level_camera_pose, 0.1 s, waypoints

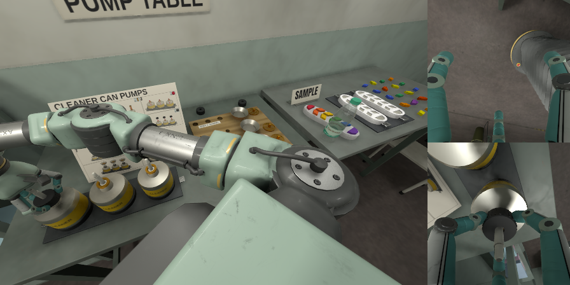R -492 455 188, 0 100 0, -54 0 -84, 44, tips 0 -29 146, 27 15 146, -26 16 146. L -454 379 -196, 1 100 0, 35 0 94, 142, tips 0 82 147, 71 -41 147, -71 -41 147. Base. Head -50 48. Camera 567, 0 74 67, 100 -1 0
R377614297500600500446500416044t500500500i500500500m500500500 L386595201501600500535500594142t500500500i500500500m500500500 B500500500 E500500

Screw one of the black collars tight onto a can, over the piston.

R377614296500600500400500502030t500533482i459477471m541477471 L386595201500600500536500593142 B499500501 E501500
